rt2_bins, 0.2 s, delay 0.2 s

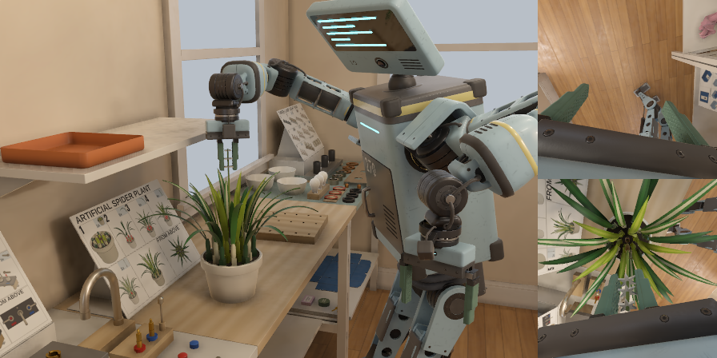R 487 -40 372, 1 6 -100, -99 -10 -1, 23. L 137 524 227, -1 2 -100, 63 -78 -2, 110. Base. Camera 517 1375 686, -9 -97 -24, -99 10 -2

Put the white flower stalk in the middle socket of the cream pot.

0 128 128 125 128 128 128 219 128 128 128 128 128 128 0 128 128 128
